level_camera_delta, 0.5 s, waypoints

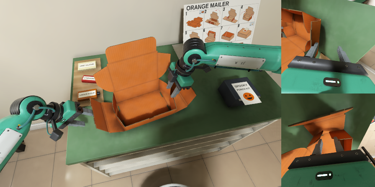R 132 530 374, -20 98 -6, 29 0 -96, 39. L -216 546 247, 53 82 21, -76 57 -30, 67. Base. Camera 612, -1 83 56, 100 1 0

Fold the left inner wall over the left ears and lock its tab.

R499507499499503500494 L544495518506500483504 B500500500
